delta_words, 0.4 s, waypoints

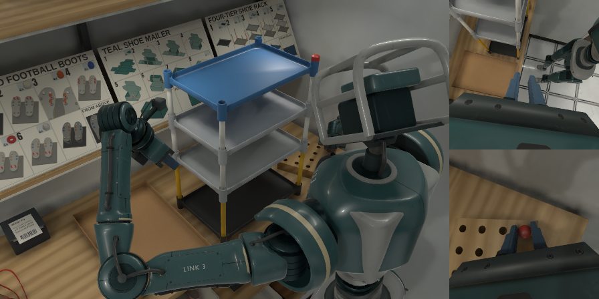R 451 1072 1443, 13 81 57, 98 0 -22, 27. L -134 613 771, 39 83 39, 66 4 -75, 18. Base. Camera 1127, 0 60 80, 100 1 0

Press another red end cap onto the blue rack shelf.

R up 9 tipaway 0 close 27 B500500500
